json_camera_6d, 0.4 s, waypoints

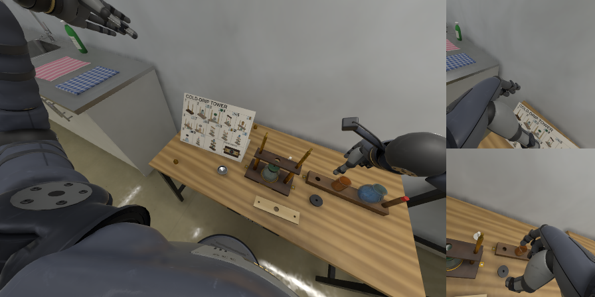R 371 45 459, -8 53 85, 72 -56 42, 45, tips 15 6 124, 15 88 126, 6 44 74, -10 41 66, -21 39 60. L -243 -311 380, 67 8 74, 49 70 -52, 96, tips 15 12 123, 21 -106 124, 4 -106 125, -13 -107 122, -28 -104 102. Base. Camera 1452, 0 -60 -80
{"right": {"position": [0.371, 0.045, 0.459], "rotation": [-0.691, -0.640, 0.336, 0.718, -0.558, 0.415], "gripper": 0.045, "thumb": [0.015, 0.006, 0.124], "index": [0.015, 0.088, 0.126], "middle": [0.006, 0.044, 0.074], "ring": [-0.010, 0.041, 0.066], "little": [-0.021, 0.039, 0.060]}, "left": {"position": [-0.243, -0.311, 0.380], "rotation": [0.558, -0.711, -0.429, 0.488, 0.699, -0.523], "gripper": 0.096, "thumb": [0.015, 0.012, 0.123], "index": [0.021, -0.106, 0.124], "middle": [0.004, -0.106, 0.125], "ring": [-0.013, -0.107, 0.122], "little": [-0.028, -0.104, 0.102]}, "base": [0.000, 0.000, 0.000]}

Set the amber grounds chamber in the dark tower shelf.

{"right": {"position": [0.456, 0.078, 0.582], "rotation": [-0.568, -0.823, -0.006, 0.757, -0.526, 0.387], "gripper": 0.046, "thumb": [0.015, 0.005, 0.124], "index": [0.015, 0.088, 0.126], "middle": [0.006, 0.044, 0.073], "ring": [-0.010, 0.041, 0.066], "little": [-0.021, 0.039, 0.060]}, "left": {"position": [-0.242, -0.311, 0.379], "rotation": [0.558, -0.711, -0.428, 0.489, 0.699, -0.522], "gripper": 0.096, "thumb": [0.015, 0.012, 0.123], "index": [0.021, -0.106, 0.124], "middle": [0.004, -0.106, 0.125], "ring": [-0.013, -0.107, 0.122], "little": [-0.028, -0.104, 0.102]}, "base": [0.000, 0.000, 0.000]}
